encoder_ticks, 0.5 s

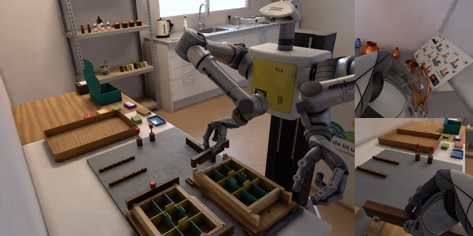R joints 113 14 -100 99 -95 99 19, 507 41 902, 52 8 -85, 10 -99 -4, 11, tips 16 35 134, 26 63 135, 7 63 135, -11 46 60. L joints 120 93 -123 129 -139 80 -5, 581 457 1021, 82 -2 -58, -2 -100 0, 30, tips 15 -28 134, 26 -73 135, 7 -74 136, -11 -43 71. Torso joints 619. Base. Camera 1069 687 1449, -49 -75 -43, -82 57 -6
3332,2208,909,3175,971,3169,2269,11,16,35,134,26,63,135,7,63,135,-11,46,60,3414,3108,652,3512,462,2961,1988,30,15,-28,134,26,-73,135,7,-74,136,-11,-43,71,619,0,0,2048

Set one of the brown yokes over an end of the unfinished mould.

3346,2145,880,3076,1029,3173,2272,0,16,48,130,25,56,133,7,58,133,-11,46,60,3414,3108,652,3512,461,2961,1988,29,15,-27,134,26,-73,135,7,-74,135,-11,-43,70,620,0,0,2048
